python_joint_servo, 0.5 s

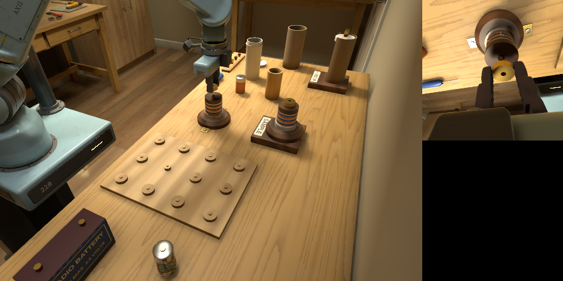R joints -36 34 5 92 -20 62 26, 484 343 117, 1 1 -100, -1 -100 -1, 27. Torso joints 494. Camera 785 -280 473, -35 69 -63, 90 44 -2
arm.servo_j([-0.624, 0.597, 0.084, 1.608, -0.353, 1.085, 0.446])
arm.gripper.move(0.027)
torso.move(0.494)

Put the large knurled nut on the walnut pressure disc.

arm.servo_j([-0.623, 0.608, 0.084, 1.615, -0.348, 1.063, 0.452])
arm.gripper.move(0.017)
